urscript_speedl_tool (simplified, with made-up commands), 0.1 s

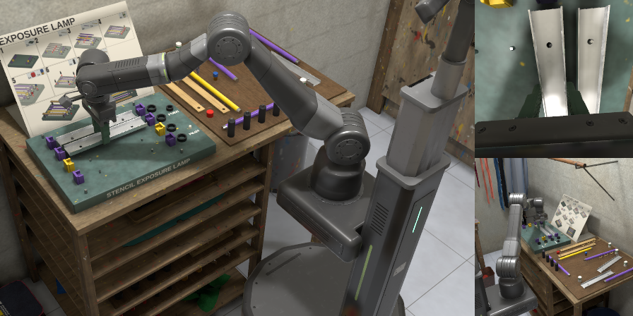R -324 1071 1314, 0 100 0, -60 0 80, 37. Base. Camera 1135, 3 65 76, 100 -5 0

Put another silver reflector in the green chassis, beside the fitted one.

speedl(in_tool([0.000, -0.001, 0.032, 0.00, 0.00, 0.00]), a=5)
rq_move(193)
set_base([0.000, 0.000, 0.00])
